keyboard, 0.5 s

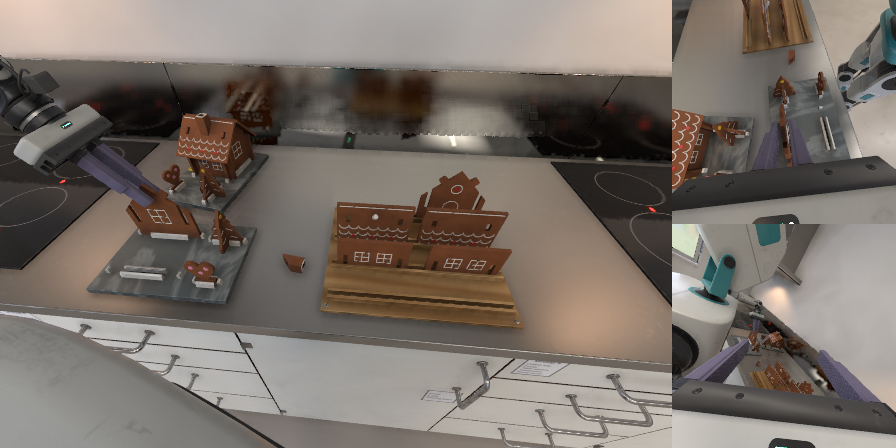R 286 41 -36, -68 7 73, 67 -35 66, 128. L -361 335 420, 57 82 -5, -9 1 -100, 17. Base. Head 25 44. Camera 455, 0 70 71, 100 0 0

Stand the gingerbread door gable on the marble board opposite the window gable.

L> a18 r25 w1
